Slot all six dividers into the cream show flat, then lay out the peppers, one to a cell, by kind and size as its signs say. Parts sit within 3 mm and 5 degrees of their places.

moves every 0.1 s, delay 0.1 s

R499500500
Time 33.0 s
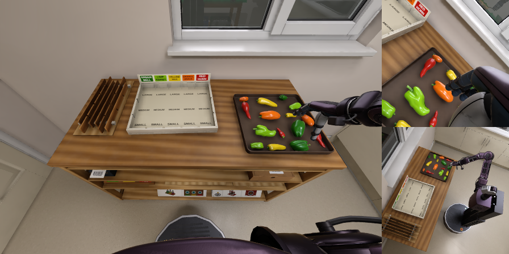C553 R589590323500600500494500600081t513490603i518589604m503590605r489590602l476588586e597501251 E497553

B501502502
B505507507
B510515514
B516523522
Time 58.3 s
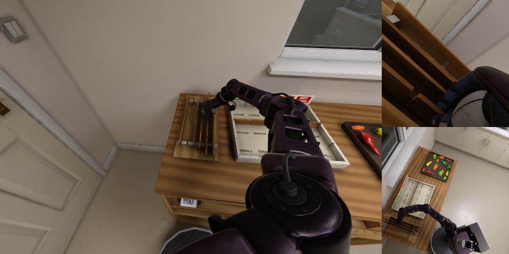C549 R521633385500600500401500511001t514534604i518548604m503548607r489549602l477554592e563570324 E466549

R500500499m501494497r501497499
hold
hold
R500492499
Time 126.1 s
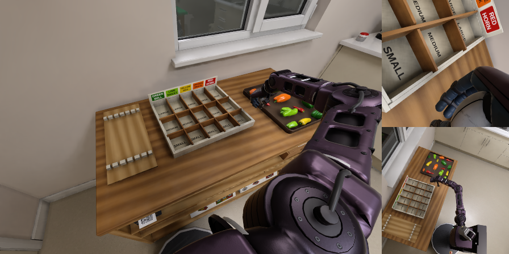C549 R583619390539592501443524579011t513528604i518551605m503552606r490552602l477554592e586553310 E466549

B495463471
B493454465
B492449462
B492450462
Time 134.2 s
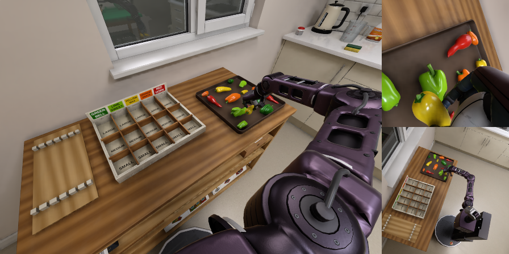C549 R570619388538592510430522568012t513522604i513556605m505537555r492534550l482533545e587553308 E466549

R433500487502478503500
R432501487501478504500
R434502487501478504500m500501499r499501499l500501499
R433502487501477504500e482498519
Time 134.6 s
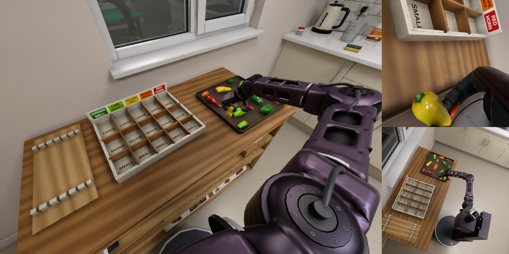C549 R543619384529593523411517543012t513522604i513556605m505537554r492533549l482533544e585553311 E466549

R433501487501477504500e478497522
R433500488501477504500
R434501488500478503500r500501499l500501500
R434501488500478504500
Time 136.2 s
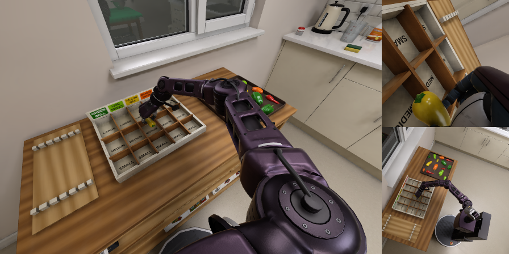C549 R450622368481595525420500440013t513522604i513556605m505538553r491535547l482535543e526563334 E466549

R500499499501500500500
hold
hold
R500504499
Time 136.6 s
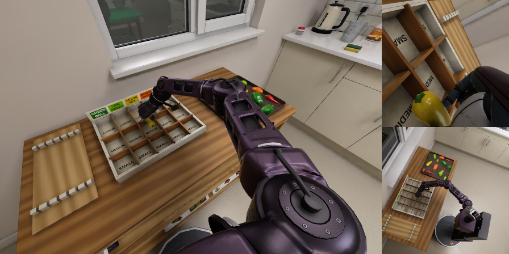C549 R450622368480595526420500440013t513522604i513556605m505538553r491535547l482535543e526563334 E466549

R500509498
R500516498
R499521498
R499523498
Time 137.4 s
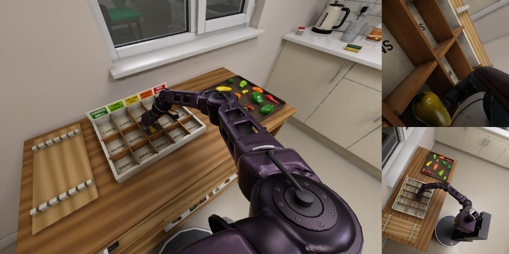C549 R449635368480595526420500440013t513522604i513556605m505538553r491535547l482535543e522571332 E466549

hold
hold
R499499498
hold
Rt501506499i501495499
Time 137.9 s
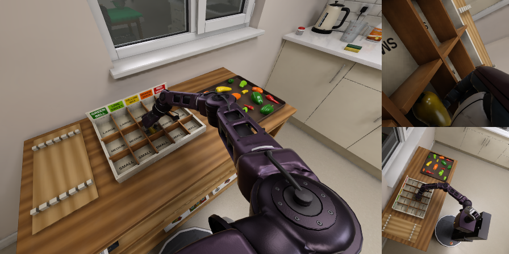C549 R449636368480595526421500439013t513522604i513556605m505538553r491535547l482535543e521573332 E466549

R500498499t500499500i500499500
R500497499t500498500i500502500
Rt500496500i500504500
R500497499t500497500i500504500
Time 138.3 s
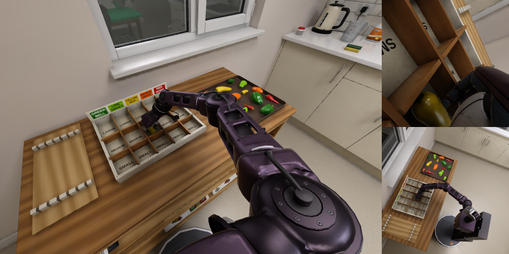C549 R449636368480595526421500439016t513519604i513558605m505538553r491535547l482535543e521572332 E466549

R500496499t500497500i500504500m500499502r500500501l500500501
R500491499t500498500m500499505r500499503
R500484498i500502500l501498505e504488504
R501475499500501500500t500499500i499501500m500500505r500499505l500499503e508482505
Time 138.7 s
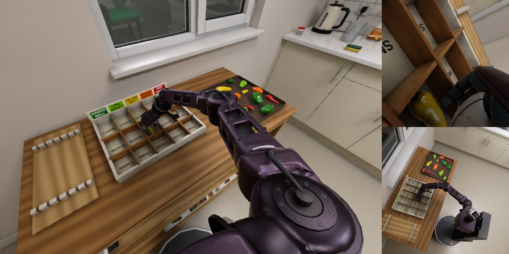C549 R449634368480595526421500439020t513516604i513562605m505537556r492534549l482535544e522572332 E466549

R503467499500502500500m500500505e512479506
R514467500500506499500r500500504l500500501
R532474502500512499500r500500502
R549485503499519498500m500500501r500500502l500500501
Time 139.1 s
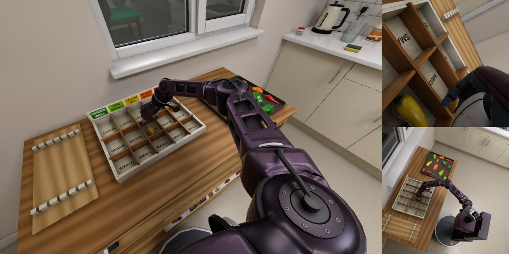C549 R453622369483595527417501444021t513516604i512563605m505537561r492534554l482533547e528563334 E466549

R559493504498523498500l500500501
R561498505498525497500l500500501e554483489
R562501505498525497500l501499502e550484486
R562500505498525497500l501500501
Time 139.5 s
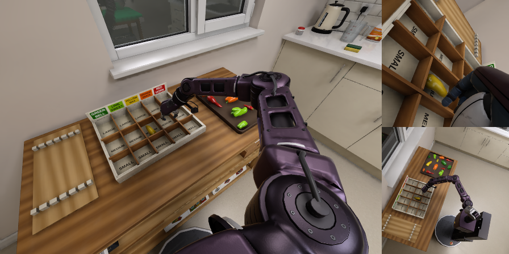C549 R477620371495596529404503473021t513516604i512563605m505536562r492534555l482533549e550557332 E466549

R563500505497526498500l501500501
R563500506497526498500
R563500506497526498500
R563500506497525498500
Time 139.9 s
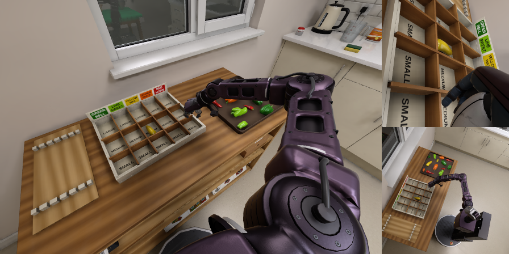C549 R507620374509597524401505514021t513516604i512563605m505536562r492534555l482533550e573553321 E466549

R563500506497525498500
R564500507497525498500
R562500507497525499500
R563500507497526499500
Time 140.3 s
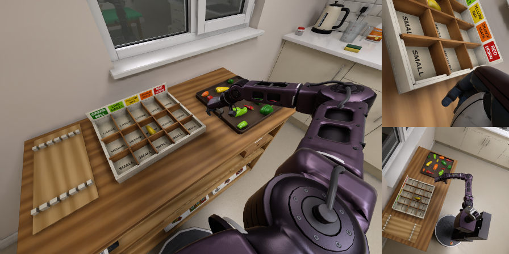C549 R533620377517597515412508547021t513516604i512563605m505536562r492534555l482533550e585553311 E466549

R563501507497525499500
R562501507497524499500
R556500506497523500500
R545500505498519500500
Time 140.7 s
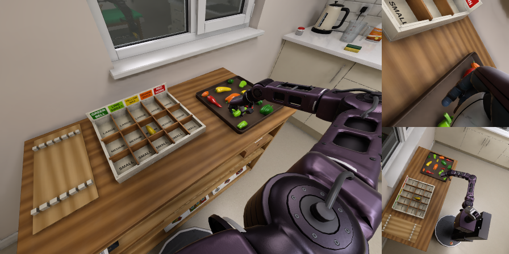C549 R556621379521598505431511571021t513516604i512563605m505536562r492534555l482533550e590553305 E466549

R531500503499513500500e503503494
R517499502500507500500e501503497
R506499500e501502499
Re500500500
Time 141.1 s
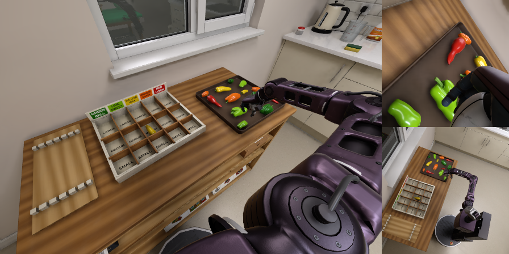C549 R568620380520598500443512582021t513516604i512563605m505536562r492534555l482533550e592554302 E466549

R499500499500500499500
hold
hold
hold
hold
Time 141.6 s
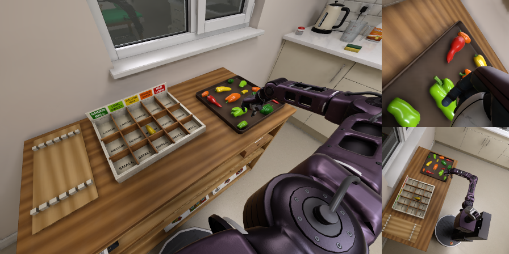C549 R568621380521598500444512582021t513516604i512563605m505536562r492534555l482533550e592554302 E466549

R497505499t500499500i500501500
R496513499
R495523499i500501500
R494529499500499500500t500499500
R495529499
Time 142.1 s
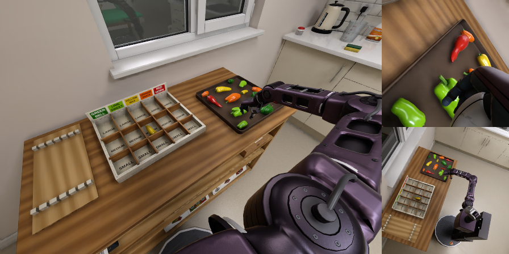C549 R567626380521598500444512582022t513515604i512564605m505536562r492534555l482533550e591554304 E466549

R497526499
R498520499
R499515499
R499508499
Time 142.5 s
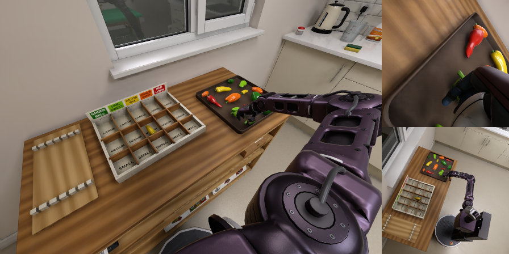C549 R566637380521598500443512581023t513515604i512564605m505537562r492534555l482533550e587555308 E466549

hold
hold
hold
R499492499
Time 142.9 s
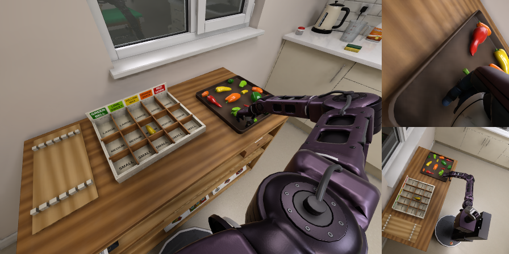C549 R566639380521598500443512581023t513515604i512564605m505537562r492534555l482533550e586556309 E466549

R499483499
R500471498
R503463499
R514466500502500501500
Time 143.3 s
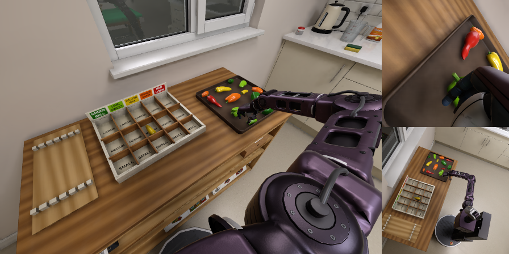C549 R566631380521598500443512581023t513515604i512564605m505537562r492534555l482533550e589555306 E466549

R526474502504499503500
R536482504506499504500e510503485
R538488504506500504500e507505488
R531493503504500503500
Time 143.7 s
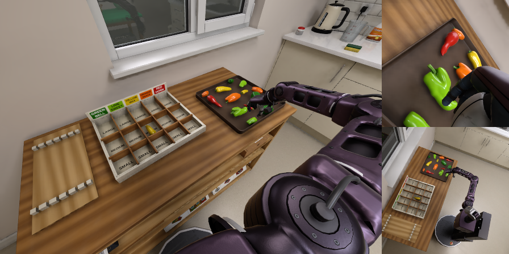C549 R577620382517598506442505581023t513515604i512564605m505537562r492534555l482533550e593553300 E466549

R521494502503500502500
R510497501
R503499500501500500500
hold
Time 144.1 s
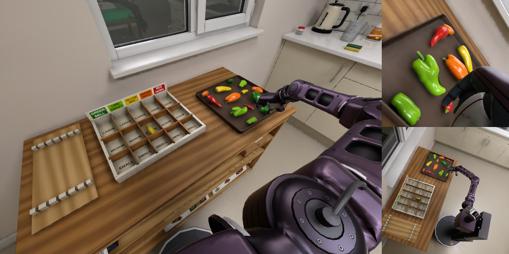C549 R585619383514599510442500581023t513515604i512564605m505537562r492534555l482533550e595554298 E466549

hold
hold
R495503501500502500500t500495500i500505500
R491509504500504500500
R486518508500507500500
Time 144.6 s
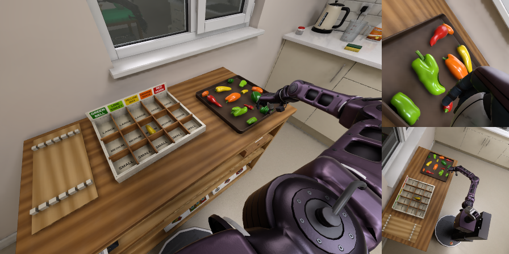C549 R585619383514599510443500582024t513514604i512565605m505537562r492534555l482533550e595554298 E466549

R482525512500509500500i500501500
R483527511500508500500
R487524508500506500500
R493519503
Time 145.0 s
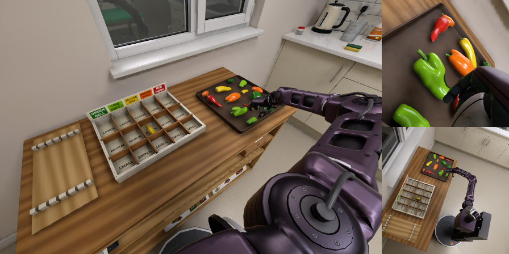C549 R579629387515599508451500587030t512510604i512569605m505537562r492534555l482533550e590555305 E466549

R496514500
R497508502
R495502505
R494497507
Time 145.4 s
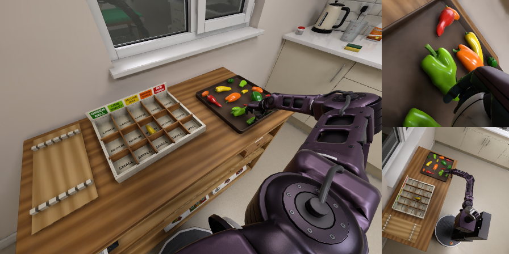C549 R578635389515599508454500589030t512510604i512569605m505537562r492534555l482533550e586556309 E466549

R495493506t500501500
R500487500
R505482493
R507483490500501500500
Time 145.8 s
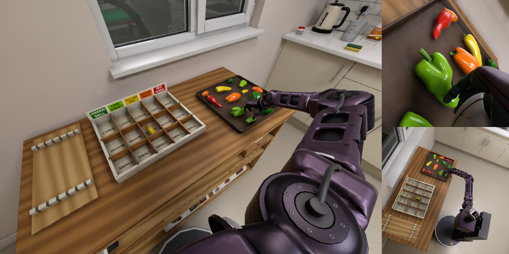C549 R577632391515599508454500589030t512510604i512569605m505537562r492534555l482533550e587555308 E466549

R506488491
R502494495
hold
R499499499
